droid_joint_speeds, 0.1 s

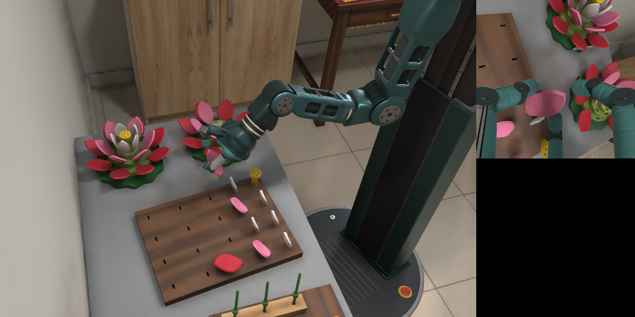R joints 21 1 108 13 -64 110, 478 -194 174, 26 -54 -80, -83 -54 10, 48, tips 0 -33 152, 27 16 151, -28 16 152. Torso joints 779. Base. Camera 913 504 1057, -40 -55 -74, -83 56 3

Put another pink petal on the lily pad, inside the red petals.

[0.32, 0.02, 0.04, -0.75, -0.07, 0.92, 0.79, 0.000, 0.020, -0.007, -0.020, -0.010, -0.001, 0.011, -0.001, -0.001, 0.000, 0.000, 0.000, 0.00]
